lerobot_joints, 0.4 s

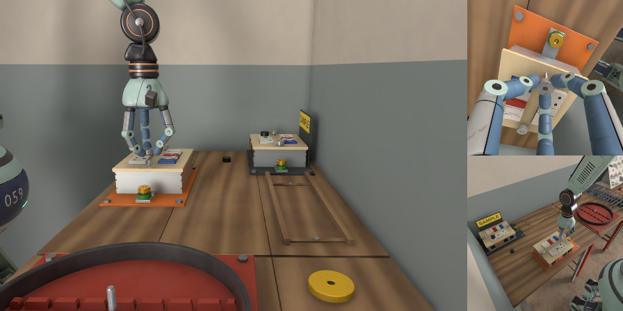R joints -5 16 131 -1 26 -160, 344 31 101, 0 0 -100, -97 25 0, 19, tips 0 -17 146, 15 8 145, -15 9 145. Torso joints 288. Base. Camera 464 -718 271, 8 97 -24, 100 -8 0
{"j1.pos": -4.9, "j2.pos": 15.6, "j3.pos": 131.1, "j4.pos": -1.1, "j5.pos": 26.1, "j6.pos": -159.7, "grip.pos": 13, "thumb_x.pos": 0.0, "thumb_y.pos": -17.2, "thumb_z.pos": 145.7, "index_x.pos": 15.1, "index_y.pos": 8.4, "index_z.pos": 145.3, "middle_x.pos": -15.2, "middle_y.pos": 8.7, "middle_z.pos": 145.3, "t1.pos": 288.0, "forward.pos": 0.0, "left.pos": 0.0, "turn_left.pos": 0.0}

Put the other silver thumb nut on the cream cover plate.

{"j1.pos": -4.8, "j2.pos": 15.9, "j3.pos": 131.3, "j4.pos": -0.2, "j5.pos": 25.9, "j6.pos": -161.3, "grip.pos": 3, "thumb_x.pos": 0.0, "thumb_y.pos": -4.5, "thumb_z.pos": 139.5, "index_x.pos": -0.7, "index_y.pos": -0.4, "index_z.pos": 136.5, "middle_x.pos": 0.7, "middle_y.pos": -0.3, "middle_z.pos": 136.6, "t1.pos": 288.0, "forward.pos": 0.0, "left.pos": -0.2, "turn_left.pos": 0.0}
